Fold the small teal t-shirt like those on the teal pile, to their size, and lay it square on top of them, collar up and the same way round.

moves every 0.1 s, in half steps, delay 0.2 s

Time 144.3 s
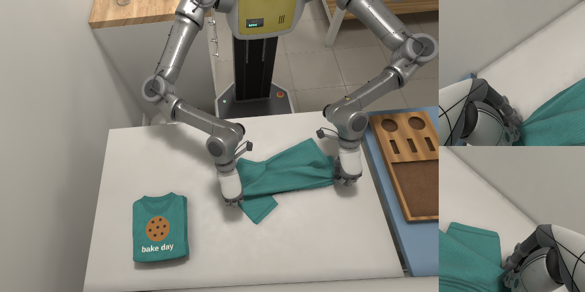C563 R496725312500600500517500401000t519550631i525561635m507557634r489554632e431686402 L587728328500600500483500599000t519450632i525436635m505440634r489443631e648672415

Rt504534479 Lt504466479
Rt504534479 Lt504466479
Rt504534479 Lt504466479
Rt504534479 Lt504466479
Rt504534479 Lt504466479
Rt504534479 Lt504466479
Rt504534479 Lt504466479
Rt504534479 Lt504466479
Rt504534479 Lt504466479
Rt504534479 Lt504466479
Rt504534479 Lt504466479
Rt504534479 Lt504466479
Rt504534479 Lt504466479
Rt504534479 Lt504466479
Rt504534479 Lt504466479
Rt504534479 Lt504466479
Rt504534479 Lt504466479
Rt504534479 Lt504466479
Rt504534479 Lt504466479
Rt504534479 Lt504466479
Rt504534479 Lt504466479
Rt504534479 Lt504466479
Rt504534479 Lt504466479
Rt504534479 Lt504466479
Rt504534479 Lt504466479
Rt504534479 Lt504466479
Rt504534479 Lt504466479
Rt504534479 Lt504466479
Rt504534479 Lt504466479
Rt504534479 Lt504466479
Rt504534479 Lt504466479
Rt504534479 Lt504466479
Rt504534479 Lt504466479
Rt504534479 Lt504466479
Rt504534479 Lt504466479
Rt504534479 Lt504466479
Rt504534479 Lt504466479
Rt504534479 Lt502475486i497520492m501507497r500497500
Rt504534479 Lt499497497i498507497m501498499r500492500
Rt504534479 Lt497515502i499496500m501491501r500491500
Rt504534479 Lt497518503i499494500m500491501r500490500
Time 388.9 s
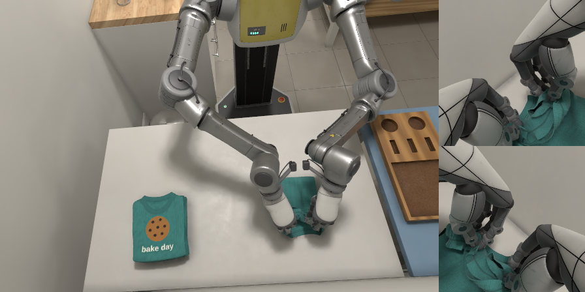C563 R535722292509600504534500406000t519550630i522565635m506563635r489558632e458648373 L557722294490600502518500598000t519448630i527438636m507437636r489444631e616684391

Rt504531481 Lt504469480
Rt504531481 Lt504469480
Rt504531481 Lt504469480
Rt504531481 Lt504469480
Rt504531481 Lt504469480
Rt504531481 Lt504469480
Rt504531481 Lt504469480
Rt504531481 Lt504469480
Rt504531481 Lt504469480
Rt504531481 Lt504469480
R500502502t504531481 L500502500500502500500t504469480
R500508500t504531481 L500508498t504469480
R500510498t504531481 L498510498t504469480
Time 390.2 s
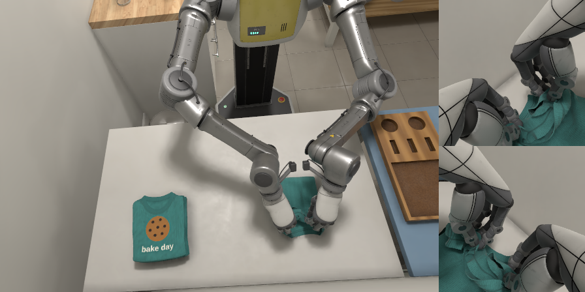C563 R535722292509600503534500406000t519550630i522565635m506563635r489558632e458648373 L557722293490600502518500598000t519448630i527438636m507437636r489444631e616684391

R500508496t504531481 L498510496t504469480
R500506496t503526486i500477491m500488495r500501500 L500506496t503474485i494524489m499513494r500499500
R500502498t500509496i501487496m500493497r500503500 L500502496t500490496i496514495m499509497r500497500
R500498496t498489503i502500500m501502500r500509500 L500498496t498510503i497501499m499501499r500492500
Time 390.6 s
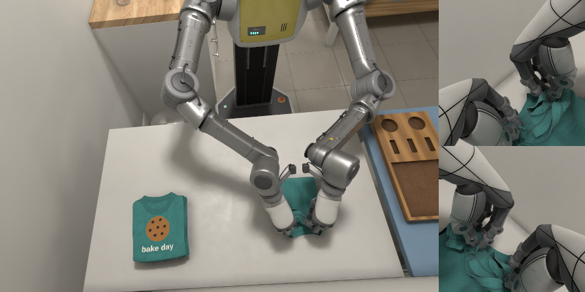C563 R535724291509600504534500406000t519550630i522565635m506564635r489558632e459649373 L557725292490600502518500598000t519448630i527438636m507437636r489444631e614684391

R500498494t498488504m501500500r500504500 L500498496t497513504i497500500m500502500r500496500
R500498494t497485504i501503500m501503500r500505500 L500498494t497516503i498499499m500499499r500495500
R500496494t499493502i500501501m500500499r500501500 L501496492t498510502i499500499m500501500r500499500
R500494494t499496500i500503500m500503500r500504500 L500494494i500497500m500497500r500496500
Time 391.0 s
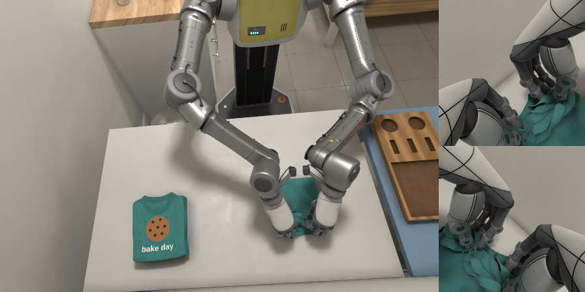C563 R535725289509600504534500406009t517539634i525564635m507564636r489564632e460650372 L557725291490599502518500598004t517458634i525438636m506438636r489438631e613684391

R500494496t499495499i500505500m500506500r500506500 L502492496t499504500i500494500m500494500r500494500
R500490498t499492499i500509499m500509500r500509500 L502490496t499506499i500491500m500491500r500491500
R500486498t499492500i500508500m500508500r500508500 L500488498t499506499i500492500m500492500r500492500
R500482500 L500482500m500495500
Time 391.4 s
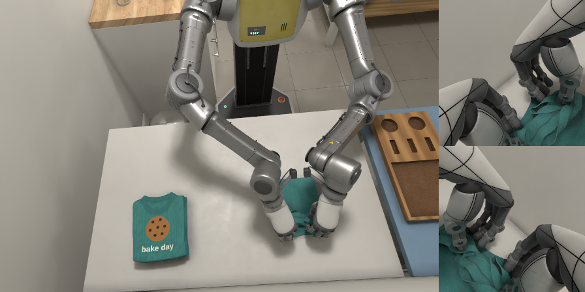C563 R535724287509600504534500406025t515530634i525571635m507571635r489572632e462650372 L557724289490599502518500598020t515468634i524432635m506431635r489431631e611682390

R500476502 L500474500
R500470502 L500468502
R500464502 L500466502
R500464506 L502466504
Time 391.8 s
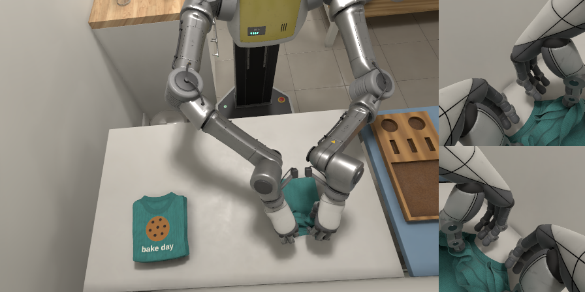C563 R535719286509600504534500406034t514525634i525576635m507576635r489576632e462647372 L557719288490599502518500598029t515472634i525427635m506426635r489426631e612680389

R499468510 L499466510
R499478510e502486500 L499476510e504486496
hold
hold
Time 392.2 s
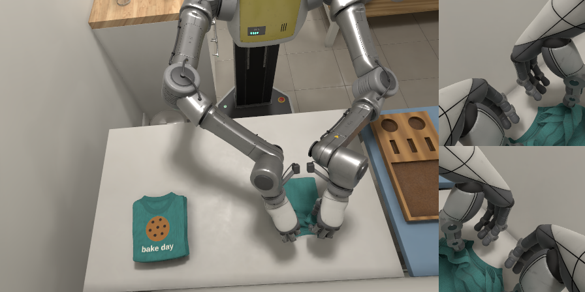C563 R535713287509600503534500406034t514525634i525576635m507576635r489576632e460644372 L557713289490600502518500598029t515472634i525427635m506426635r489426631e613678388

hold
R499498508498500500500 L499498508498500500500t500501500i500499500m500499500r500499500
R497496518496500498500t500499500i500501500m500501500r500501500 L501496516496498502500t499504500i500496500m500496500r500497500
R494498528494502498500 L502496528494498502500m500497500r500497500
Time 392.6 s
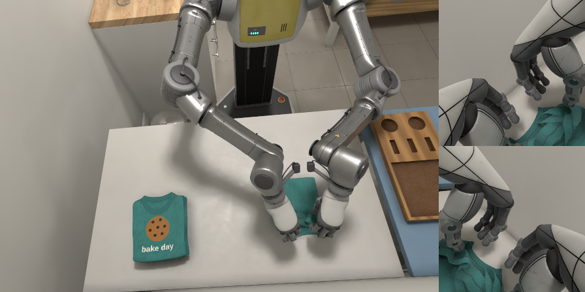C563 R535713288509600503534500406035t514525634i525576635m507576635r489576632e460643373 L557713289490600501518501598030t515472634i525426635m506426635r489426631e614677388

R495498534494504498500i500501500 L503496536494498502500
R492498544492504497500 L504498545492496501500
R492498552490504497500 L504500550490496501500
R489500557488504495500 L503500556488496501500
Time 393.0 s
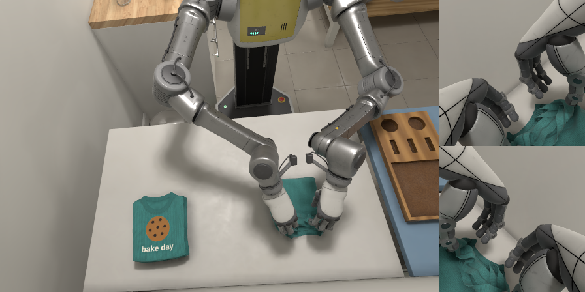C563 R534712294511599497531494405036t514524634i525577635m507577635r489577632e451643374 L558712296489599495516506599037t514476634i525423635m506423635r489423631e621682393

R489500559488504495500 L503498560488496503500
R489500559488504495500e459520515 L505500561488494503500
R489500557488504495500e463518515 L503500558488494501500
R490504555488504497500 L503504556488496501500
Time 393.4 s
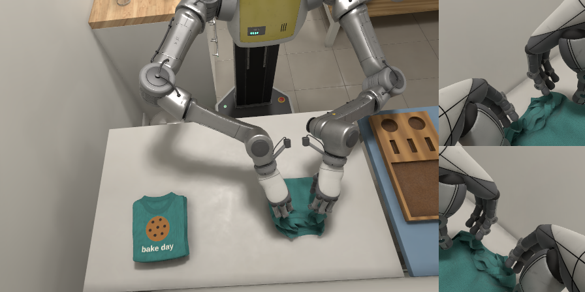C563 R532712306514598487528484405036t514524634i525577635m507577635r489577632e440648378 L558712308488598485512517598037t514476634i525423635m506423635r489423631e630692400

R492508555486502497500 L503508556486498501500
R492516554486502497500 L503516556486496501500e523538538
R492522552488504497500 L502520554488496501500
R490526551488504497500e481542514 L502524550488498501500
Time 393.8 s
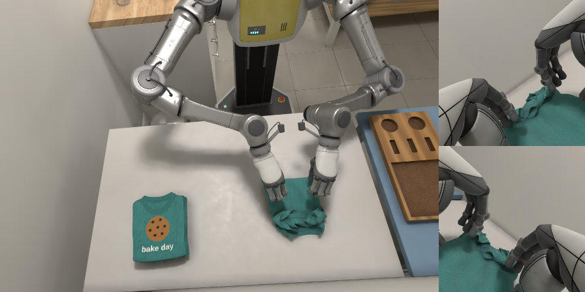C563 R530713316516596477525474407036t514524634i525577635m507577635r489577632e434652381 L559713319488596475509526596037t514476634i525423635m506423635r489423631e634698407

R492528548488502497500e483540515 L502526546488498501500
R495526540490502497500 L501524540490498501500
R495522532492502497500 L499520534492498501500
R496514522494502500500 L500516524494498500500
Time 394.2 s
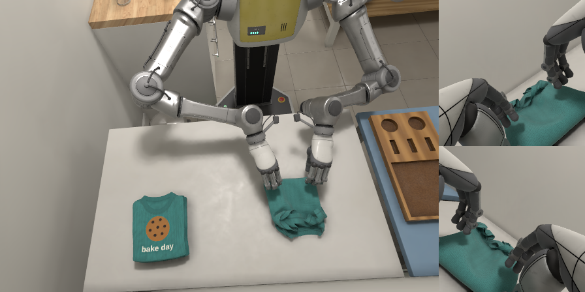C563 R528719327518593467521464409036t514524634i525577635m507577635r489577632e428664385 L560719330487593465506536593037t514476634i525423635m506423635r489423631e638708418

R499510516 L501510514
L499504508498500500500
L500500504
hold
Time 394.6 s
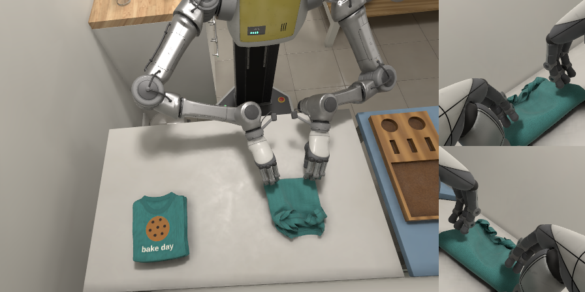C563 R528722330518592465520461410036t514524634i525577635m507577635r489577632e428668386 L560722333488592462506539592037t514476634i525423635m506423635r489423631e639712422

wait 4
R500498500
hold
R500498502
hold
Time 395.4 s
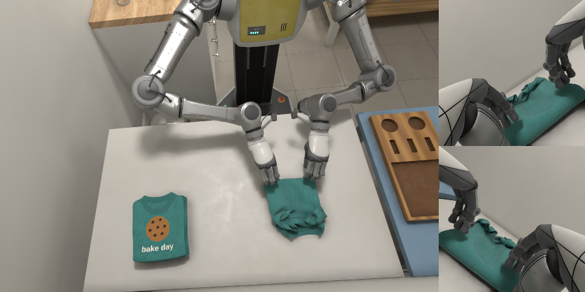C563 R528722330518592465521461410036t514524634i525577635m507577635r489577632e428667386 L560722333488591462506539592037t514476634i525423635m506423635r489423631e639712422

R500498502498500500500t500499500i500501500m500501500r500501500 Lt500501500i500499500m500498500r500498500
R500500502t499496500i500504500m500504500r500504500 Lt499504500i500497500m500496500r500496500
R500502502498500498500 L500500502498500500500i500497500
R502502502496500498500 L500504500496500502500t500502500
R502504502492500499500 L498506500494500502500
